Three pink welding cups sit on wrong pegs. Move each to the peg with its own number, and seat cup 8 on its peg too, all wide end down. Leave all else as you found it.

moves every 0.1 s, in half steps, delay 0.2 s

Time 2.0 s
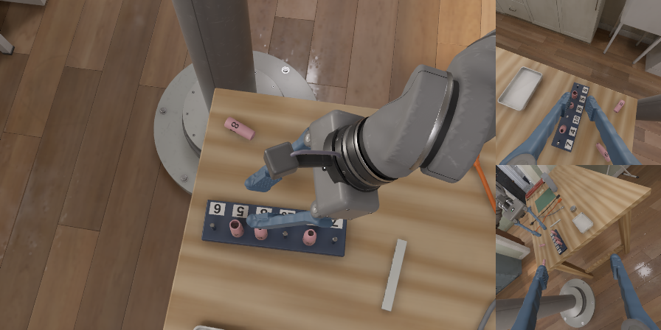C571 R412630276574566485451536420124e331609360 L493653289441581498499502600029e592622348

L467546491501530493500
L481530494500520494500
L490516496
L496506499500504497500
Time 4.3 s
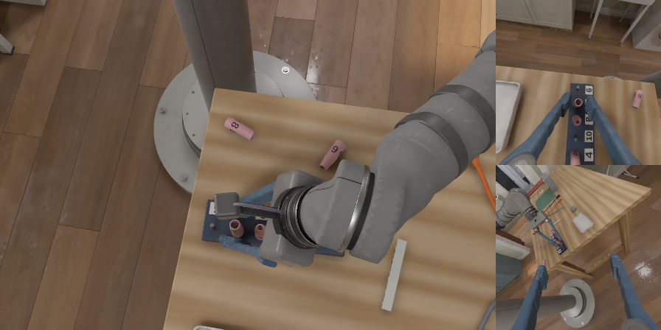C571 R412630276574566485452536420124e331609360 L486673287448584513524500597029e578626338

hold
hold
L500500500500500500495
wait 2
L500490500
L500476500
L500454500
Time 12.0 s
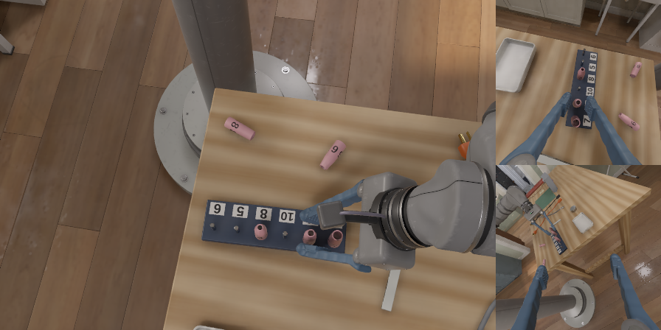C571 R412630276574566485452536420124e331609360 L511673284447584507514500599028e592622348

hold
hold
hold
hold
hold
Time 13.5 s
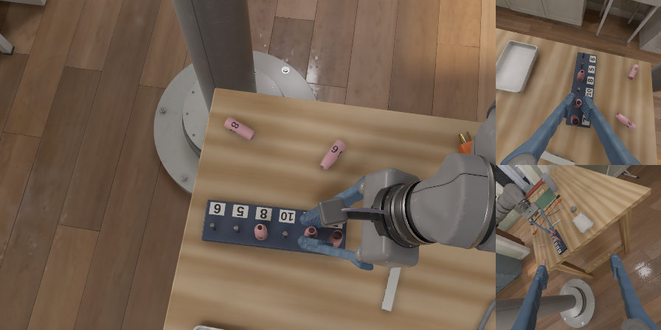C571 R412630276574566485452536420124e331609360 L511668284447584507513500599013e593621348

L430438511500510500500
L400460516500512500500
L387490518501514501500
L392510517501512501500e432524456
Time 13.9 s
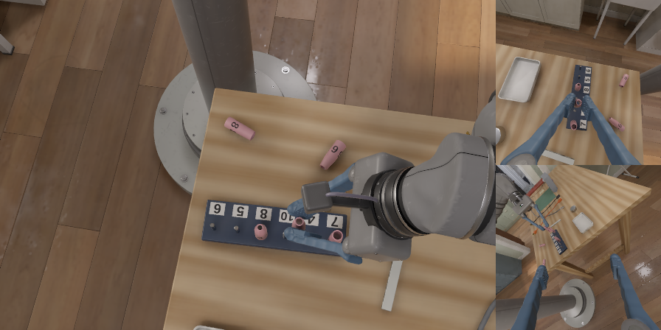C571 R412630276574566485452536420124e331609360 L504657285447584508516500599013e592616344

L413520512500510500500
L439522509
L465514506499504501500
hold
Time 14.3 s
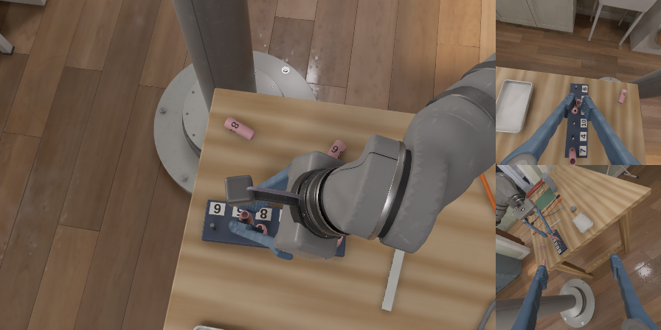C571 R412630276574566485452536420124e331609360 L489658287448584513523500597013e582618337

hold
hold
hold
hold
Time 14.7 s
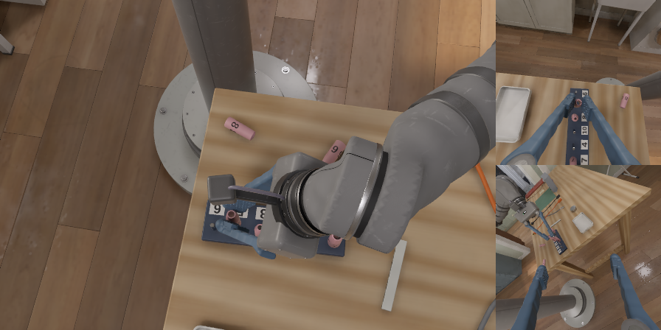C571 R412630276574566485452536420124e331609360 L485659288447584513524500597013e579620336

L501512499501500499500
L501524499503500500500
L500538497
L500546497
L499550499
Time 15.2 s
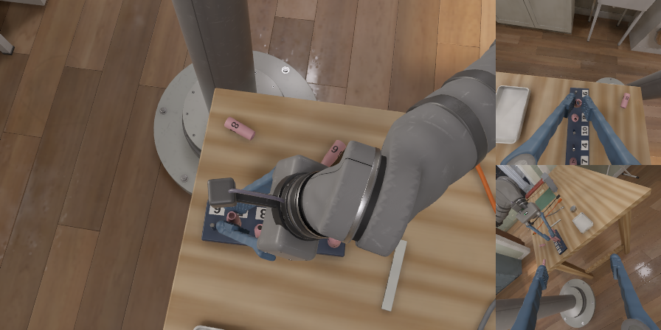C571 R412630276574566485452536420124e331609360 L486661287448584514524499597013e579620336

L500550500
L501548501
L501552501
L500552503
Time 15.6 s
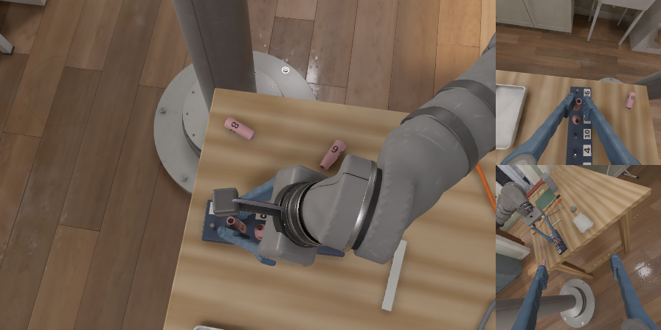C571 R412630276574566485452536420124e331609360 L485666287447583514524500597013e578623337

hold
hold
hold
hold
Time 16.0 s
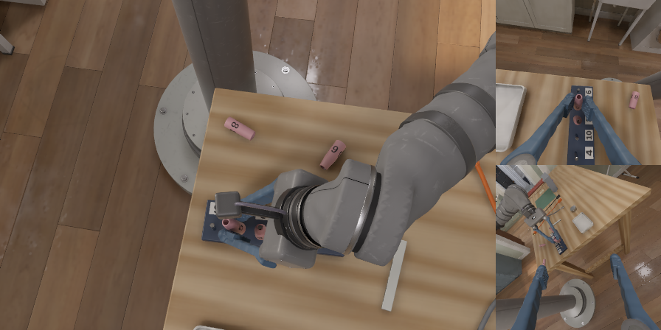C571 R411630276574566484451536420124e331609360 L485669287446583513524500597016e578624337

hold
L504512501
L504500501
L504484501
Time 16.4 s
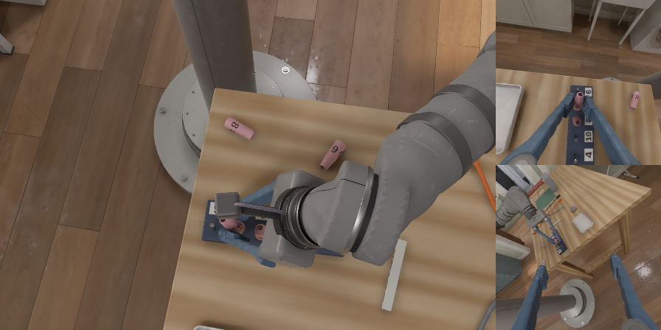C571 R412630276574566485452536420124e331609360 L485670287446583514524500597016e578625338

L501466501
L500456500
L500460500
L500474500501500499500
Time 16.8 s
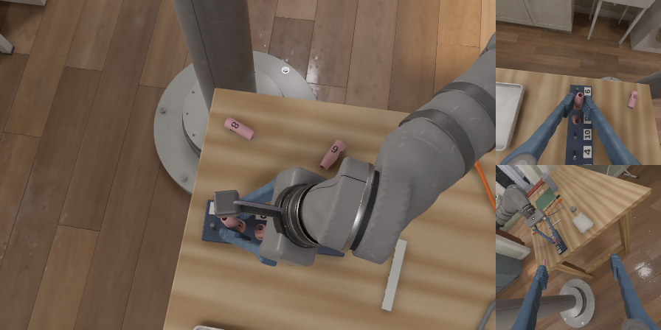C571 R412630276574566485452536420124e331609360 L486668287447584514524499597016e578624337

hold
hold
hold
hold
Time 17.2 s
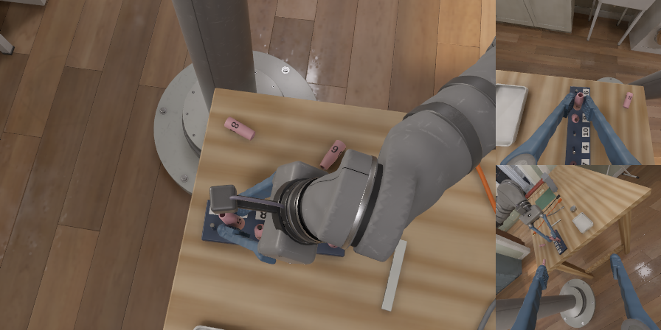C571 R412630276574566485452536420124e331609360 L485664287448584514524499597016e579621336

L500502500500498506500
L500506500502496513500
L500512500502492524500
L499518499504490534500
L499522499506488541500e518568557
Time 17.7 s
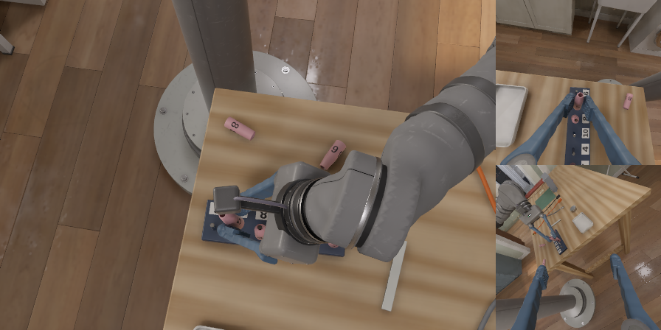C571 R412630276574566485452536420124e331609360 L485664287445582514523499597016e579622337

L501522499506486541500e514570562
L501518499504488537500
L501514499504490528500
hold
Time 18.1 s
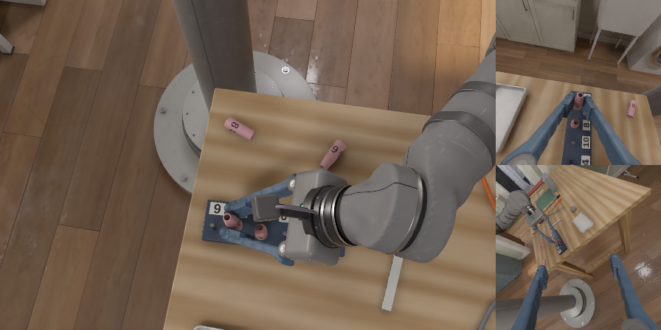C571 R412630276574566485452536420124e331609360 L485667287429569512517500599016e581631344

hold
hold
hold
hold
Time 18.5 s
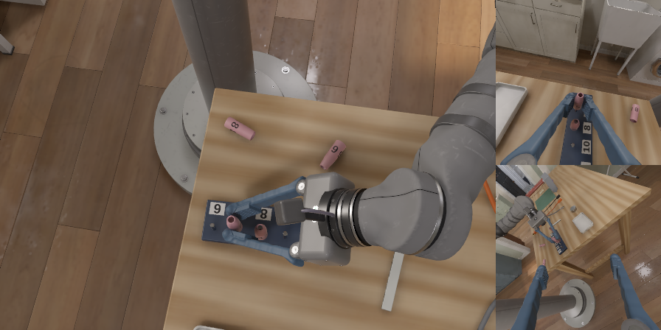C571 R412630276574566485452536420124e331609360 L485669287422562510513500599016e582636349

L500510500
L500520500
L499532501499500501500
L500538500
L500538500
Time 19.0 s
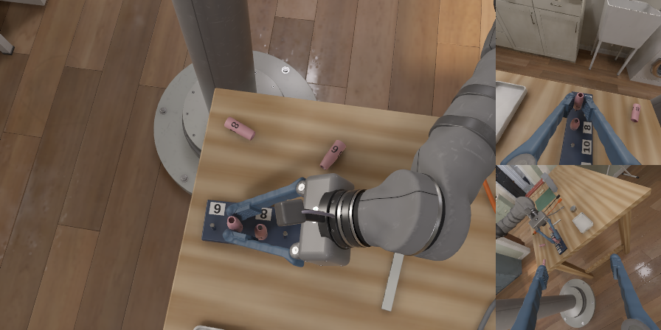C571 R412630276574566485452536420124e331609360 L485670287422562510513500599016e582637350

L500534500499500499500
L499524501
hold
hold
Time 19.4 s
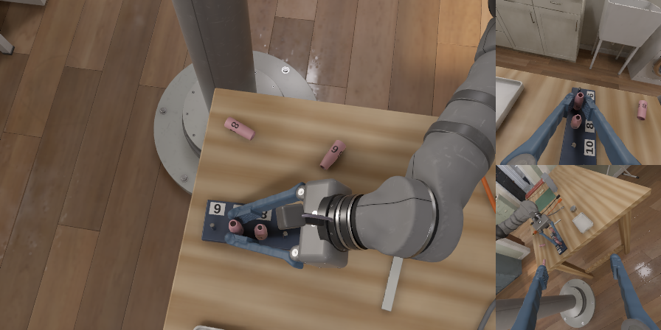C571 R412630276574566485452536420124e331609360 L485676287422561510514501599016e581639351

hold
L501502499500500500513
hold
hold
hold
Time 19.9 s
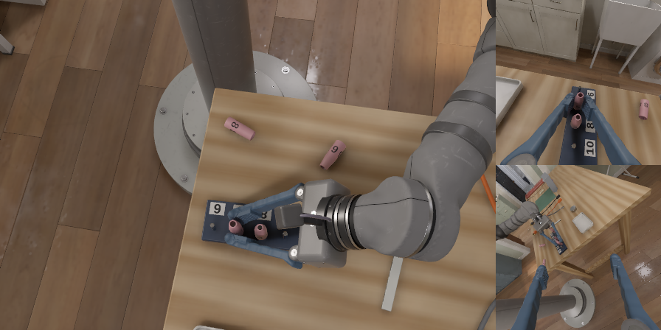C571 R412630276574566485452536420124e331609360 L485677287422562510514501599016e581639351

hold
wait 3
L500490500
L500478500
L500456500
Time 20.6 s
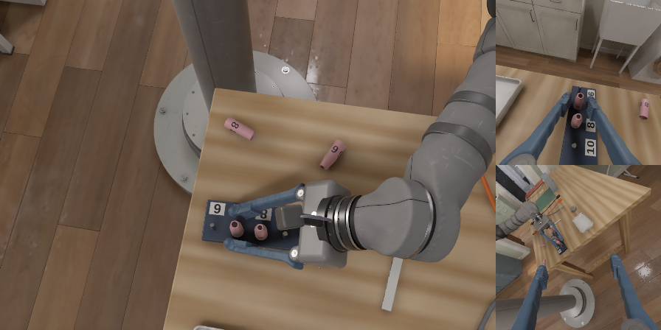C571 R412630276574566485452536420124e331609360 L485677287422562510514501599029e581639351

L500438500
L506432500498502493500
L514438499498504485500
L524456498496508472500
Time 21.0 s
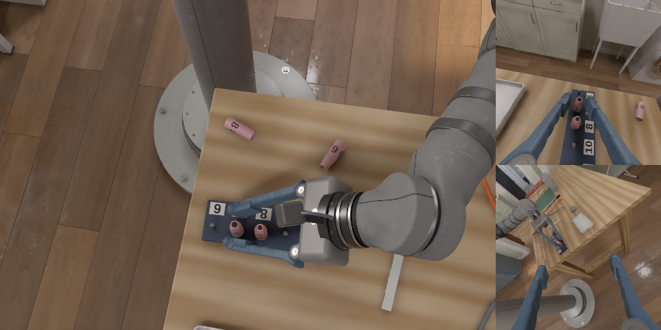C571 R412630276574566485452536420124e331609360 L485672287422562510513502599029e582637350

L532476497494512465500
L535490497494512462500
L535498497494512462500
L531500496496510466500
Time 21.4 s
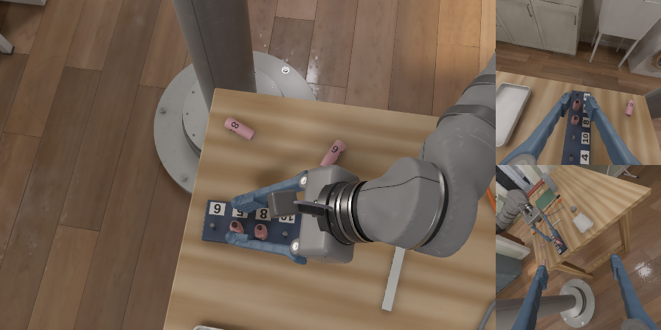C571 R412630276574566485452536420124e331609360 L488664287430570511517502599029e584630346

L524500498496508475500
L515500498
hold
hold
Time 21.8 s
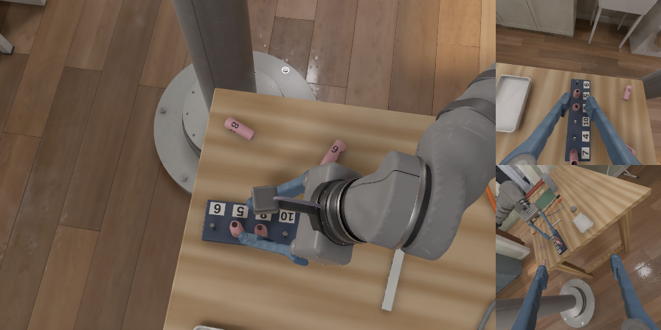C571 R412630276574566485452536420124e331609360 L493664286445582513523500597029e584621340

L500500500500500497500
hold
hold
L500508500
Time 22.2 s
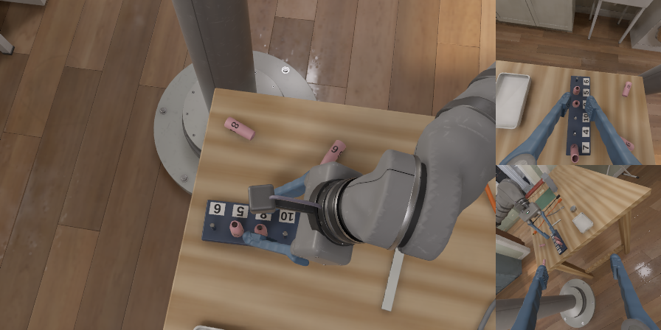C571 R412630276574566485452536420124e331609360 L494664286447584513524500597029e584620340

L500518500
L499534499
L499546499
L500546500
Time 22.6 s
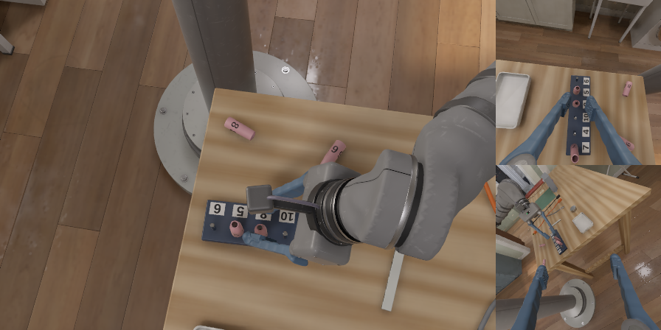C571 R412630276574566485452536420124e331609360 L494665286448584512524500597029e584620340

L500538500
L500524500
hold
hold
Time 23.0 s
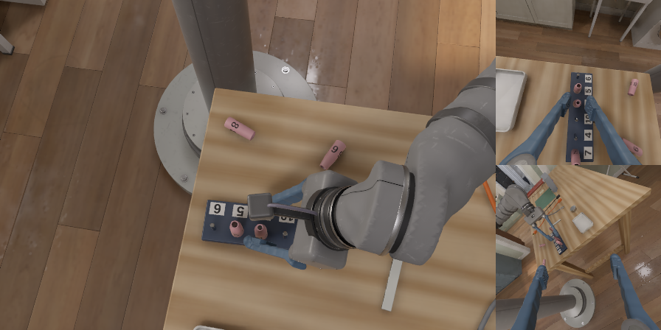C571 R412630276574566485452536420124e331609360 L494671286448584513524500597029e583623340

hold
hold
L500500500500500500479
hold
hold
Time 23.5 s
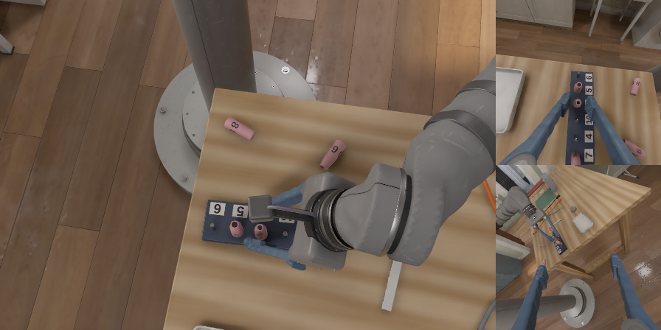C571 R412630276574566485452536420124e331609360 L494673286448584512524500597029e583624341

hold
hold
hold
hold
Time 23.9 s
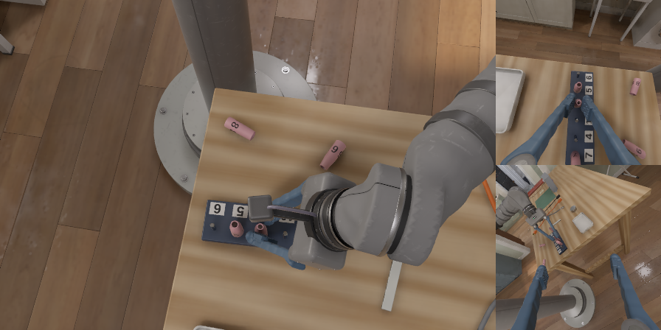C571 R412630276574566485452536420124e331609360 L494673286448584513524500597013e583624341

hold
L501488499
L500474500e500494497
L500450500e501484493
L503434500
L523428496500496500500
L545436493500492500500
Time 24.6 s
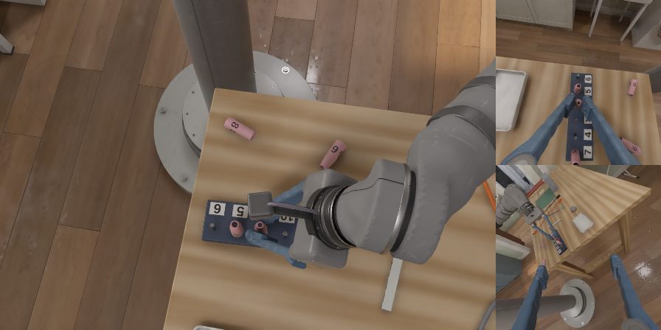C571 R412630276574566485452536420124e331609360 L494668286448584512523500597013e583623340

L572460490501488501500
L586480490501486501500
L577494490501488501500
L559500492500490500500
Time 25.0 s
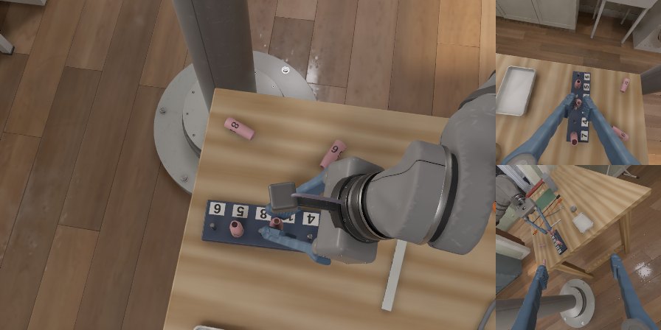C571 R412630276574566485452536420124e331609360 L501659285447584510519500598013e587618341

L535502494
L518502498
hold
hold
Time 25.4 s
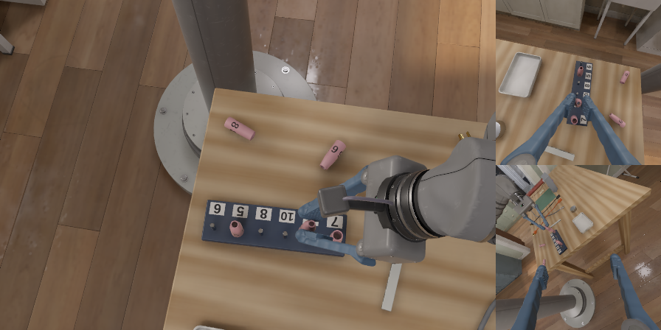C571 R412630276574566485452536420124e331609360 L510659284446584507514500599013e593616346

hold
L500502500500504494500
L500506500500508489500
L500510500501514482500
L501516499499518477500
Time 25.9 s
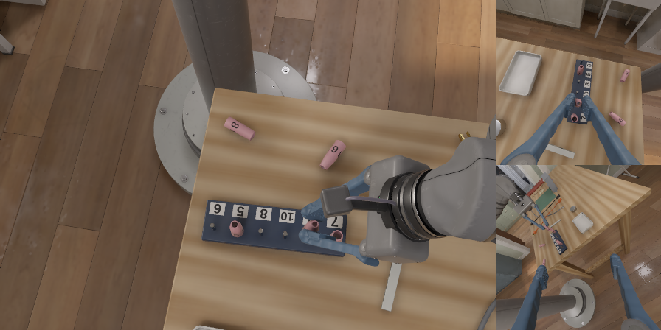C571 R412630276574566485452536420124e331609360 L511659284448585508515500599013e593616346

L501524499501514482500
L501530499501510487500
L500532500
L500534500500502497500
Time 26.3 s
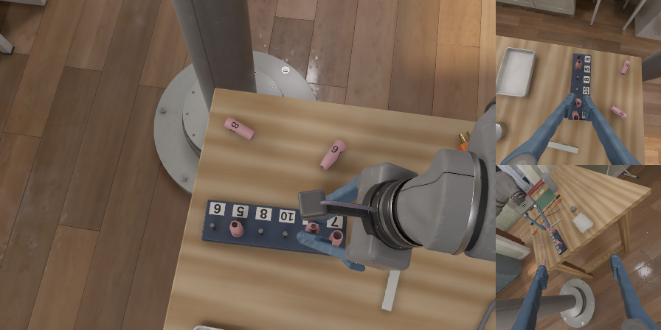C571 R412630276574566485451536420124e331609360 L511662284457590512522498597013e590613342

L500538500
L500540500
L500540500
L500538500
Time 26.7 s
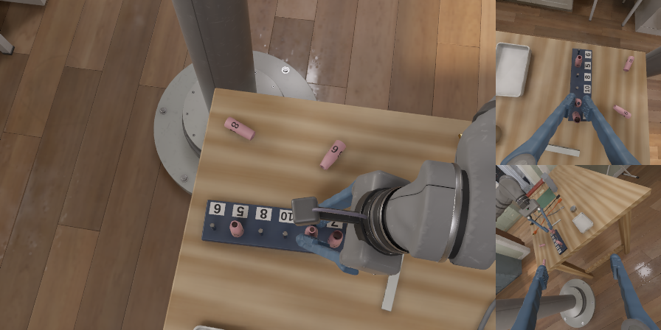C571 R412630276574566485452536420124e331609360 L511667284459590513524497597013e589614341

L500528500
hold
hold
hold
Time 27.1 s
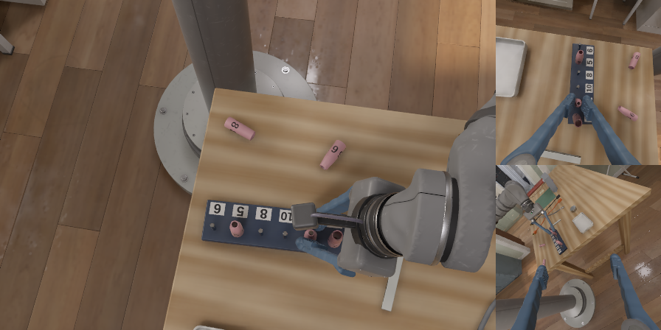C571 R412630276574566485452536420124e331609360 L511673284459590513524497597013e588617342

L500504500500500500516
hold
hold
hold
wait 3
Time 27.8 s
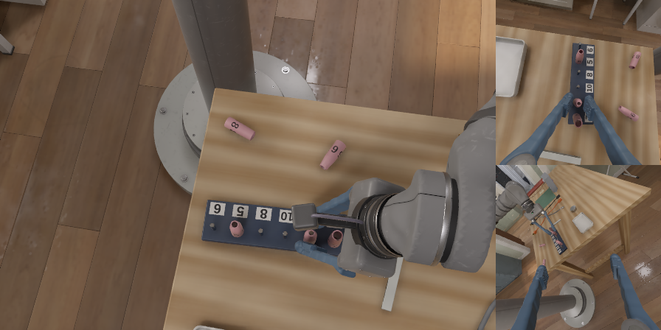C571 R412630276574566485452536420124e331609360 L511673284459590513524497597028e588617342

hold
L500486500500500500507
L499472501
L495452509500502503500e506488500
L487440523502506504500e507486501
L471446555503512508500
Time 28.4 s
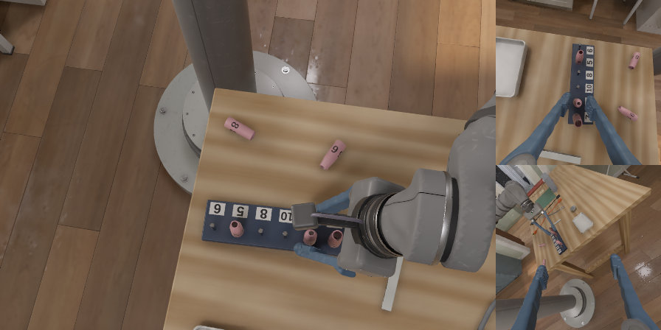C571 R412630276574566485452536420124e331609360 L511672284459590512524497597029e589617342

L454462588505520515500
L442484615508526518500
L434498627508528521500
L433510631508530521500
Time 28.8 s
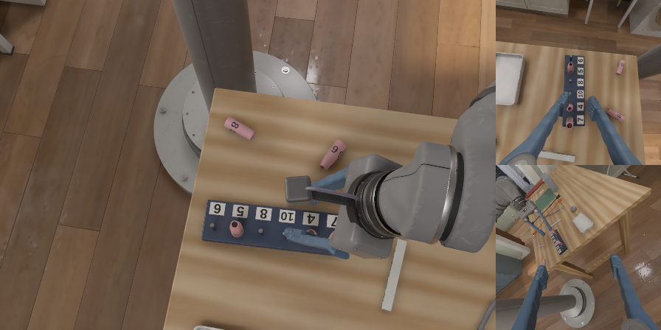C571 R412630276574566485452536420124e331609360 L507664290456589515529498596036e590615343

L434520630508530521500
L439528621508528521500
L446532605508524518500
L459528582506518514500e492542523
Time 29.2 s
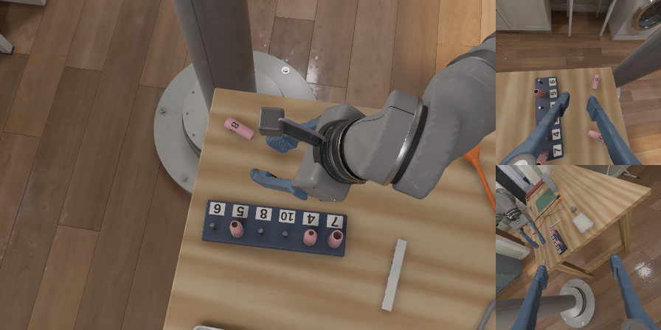C571 R412630276574565485452536420124e331609360 L497664310450583525543498590036e592621348

L471520558505512510500
L483512533
L492506514502504504500
hold
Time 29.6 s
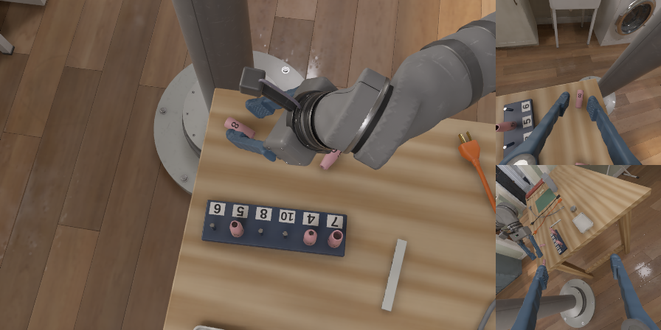C571 R412630276574566485452536420124e331609360 L489669324447578534553500585036e591627351

hold
L500500500
hold
L500502500
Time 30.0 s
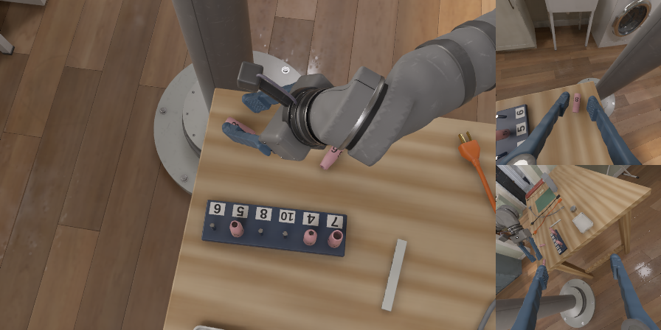C571 R412630276574566485452536420124e331609360 L488670326446577535555500584036e591628352

L499514501
L499528501
L500546503500498500500
L500558503
L500560503
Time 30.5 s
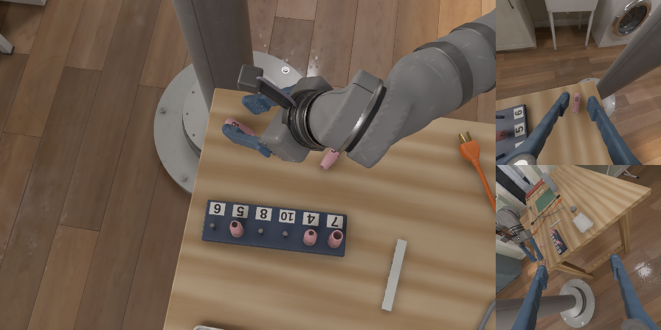C571 R412630276574566485452536420124e331609360 L488672326446577535555500584036e591629352

L500552500
L500534500
hold
hold
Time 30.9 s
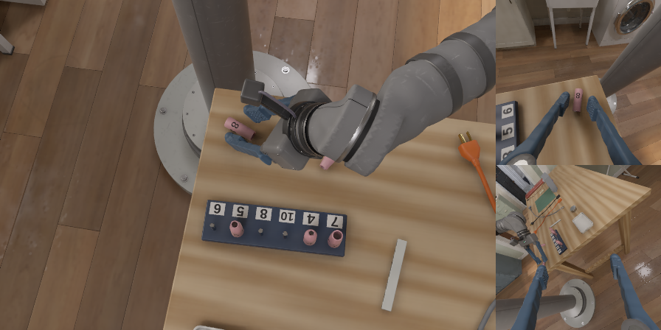C571 R412630276574566485452536420124e331609360 L488681327446577535554500584036e590632354

hold
L500504500500500500490
L500504500500500500490
L500504500500500500490
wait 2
L500502500500500500483
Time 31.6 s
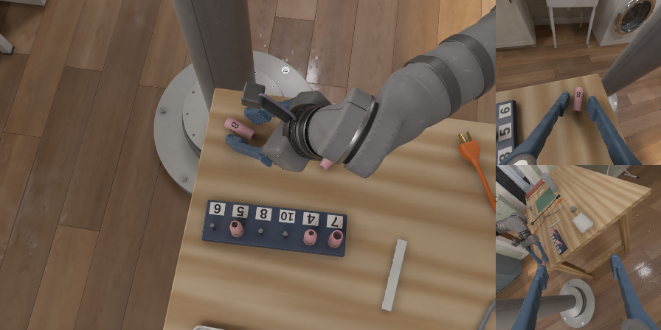C571 R412630276574566485452536420124e331609360 L488682327446576535554500584036e590633355

L499502499
hold
hold
hold
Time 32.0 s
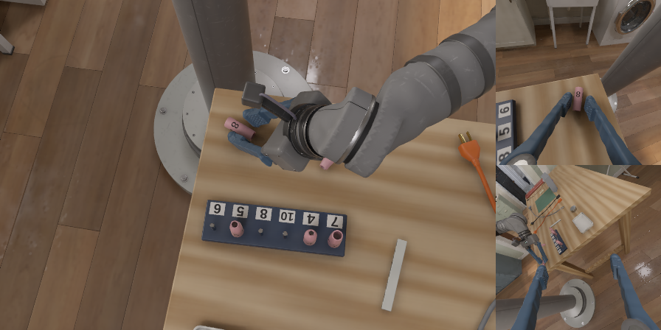C571 R412630276574566485452536420124e331609360 L488682327446577535554500584026e590633355

hold
hold
L500500500500500500494
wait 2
L500492500
L500482500
L500462500
L500450500
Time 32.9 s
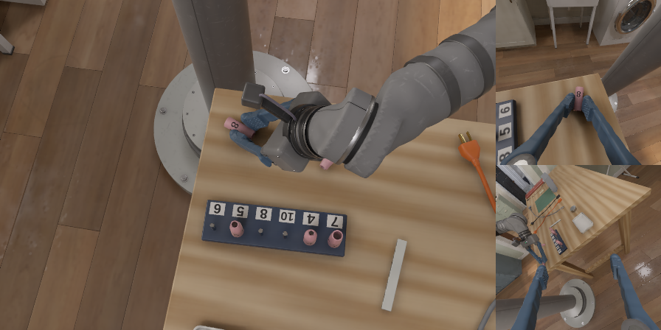C571 R412630276574566485452536420124e331609360 L488682326446577534554500584015e590633355

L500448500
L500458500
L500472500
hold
